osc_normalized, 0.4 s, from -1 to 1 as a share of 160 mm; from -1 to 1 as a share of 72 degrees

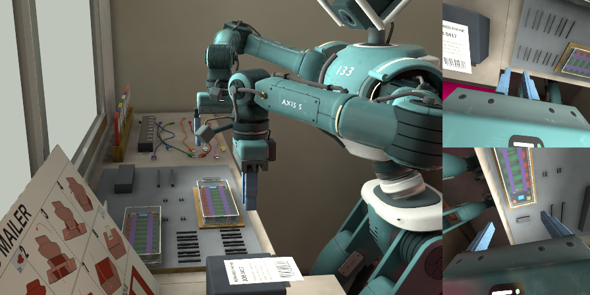R 382 -94 144, 1 0 -100, 100 0 1, 98. L 370 292 133, 0 0 -100, 0 -100 0, 24. Base. Camera 517 1170 485, -10 -96 -27, -99 11 0

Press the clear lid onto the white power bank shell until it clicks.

[-0.015, -0.087, 0.043, 0.000, 0.000, 0.000, -0.79, 0.000, 0.000, 0.000, 0.000, 0.000, 0.000, 0.56, 0.000, 0.000, 0.000]
